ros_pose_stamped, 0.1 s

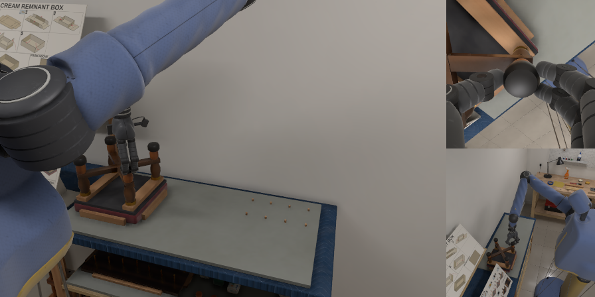R 606 -27 231, 0 0 -100, -73 -68 0, 36, tips 0 -31 176, 15 28 177, -15 28 177. Base. Camera -352 -666 801, 87 27 -41, 30 -95 1
pose: {position: {x: 0.6057, y: -0.0273, z: 0.2308}, orientation: {x: -0.918, y: 0.397, z: -0.001, w: 0.001}}
gripper: {position: 0.0364}
thumb: {thumb_x: 0.0000, thumb_y: -0.0310, thumb_z: 0.1760}
index: {index_x: 0.0152, index_y: 0.0275, index_z: 0.1769}
middle: {middle_x: -0.0152, middle_y: 0.0282, middle_z: 0.1769}
base: {forward: 0.0000, left: 0.0000, turn_left: 0.000}

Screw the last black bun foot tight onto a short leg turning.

pose: {position: {x: 0.6070, y: -0.0284, z: 0.2316}, orientation: {x: -0.814, y: 0.581, z: -0.001, w: 0.005}}
gripper: {position: 0.0218}
thumb: {thumb_x: 0.0000, thumb_y: -0.0163, thumb_z: 0.1716}
index: {index_x: 0.0152, index_y: 0.0203, index_z: 0.1754}
middle: {middle_x: -0.0152, middle_y: 0.0202, middle_z: 0.1754}
